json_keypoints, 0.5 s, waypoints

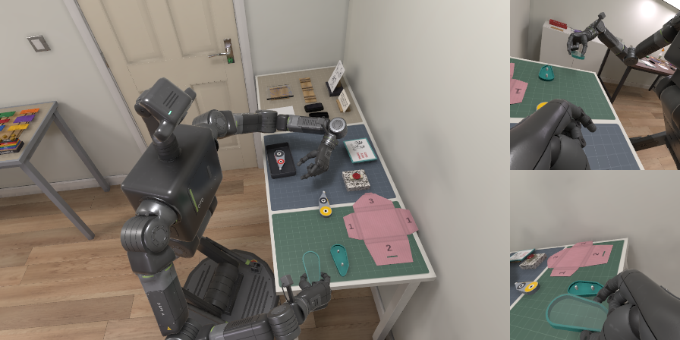R 443 -104 80, -27 75 -61, 94 34 0, 21, tips 14 24 125, 14 75 125, 6 45 63, -10 43 56, -22 42 51. L 323 312 93, -76 -32 -57, -39 92 0, 37, tips 15 -11 124, 15 -82 125, 6 -44 74, -10 -41 66, -21 -39 60. Base. Camera 500 -544 1056, -27 62 -73, 95 29 -11
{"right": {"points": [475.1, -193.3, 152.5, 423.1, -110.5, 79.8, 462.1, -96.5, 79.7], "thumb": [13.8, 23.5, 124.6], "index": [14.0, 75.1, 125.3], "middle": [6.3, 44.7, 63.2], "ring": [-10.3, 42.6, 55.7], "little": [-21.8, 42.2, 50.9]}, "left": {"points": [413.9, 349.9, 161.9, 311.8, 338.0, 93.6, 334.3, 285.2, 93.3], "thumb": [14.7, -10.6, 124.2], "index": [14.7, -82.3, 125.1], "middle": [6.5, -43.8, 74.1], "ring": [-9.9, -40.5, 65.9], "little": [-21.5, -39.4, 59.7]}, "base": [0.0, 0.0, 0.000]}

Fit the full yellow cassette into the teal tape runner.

{"right": {"points": [475.8, -194.1, 152.0, 431.0, -108.6, 79.6, 455.7, -99.7, 79.5], "thumb": [16.3, 48.5, 117.7], "index": [17.3, 52.3, 119.6], "middle": [6.4, 44.8, 63.1], "ring": [-10.5, 42.9, 55.3], "little": [-21.5, 42.1, 51.0]}, "left": {"points": [460.8, 236.9, 173.1, 379.3, 284.8, 93.7, 366.2, 229.0, 94.3], "thumb": [14.6, -10.7, 124.3], "index": [14.7, -82.5, 125.1], "middle": [6.5, -44.1, 73.2], "little": [-21.2, -39.5, 59.8]}, "base": [0.0, 0.1, 0.000]}
